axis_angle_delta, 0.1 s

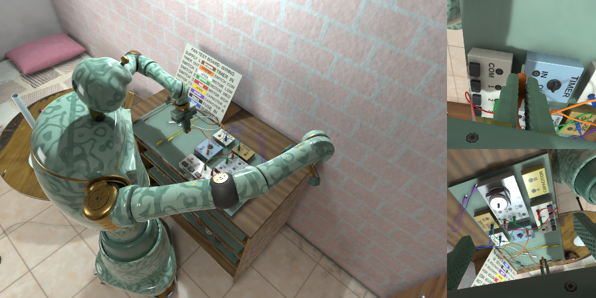R 594 -182 1178, -18 34 -92, -89 -46 0, 110. L 351 252 972, 9 -19 -98, 88 47 0, 9. Base. Camera 207 -653 1948, 22 60 -77, 96 -26 7

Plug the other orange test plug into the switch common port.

right position: 0.0 0.0 0.0
left position: 1.5 -4.9 -0.1; rotation: -0.73 -0.29 -0.62 17.7; gripper: 0.0
base: 0.0 0.0 0.0
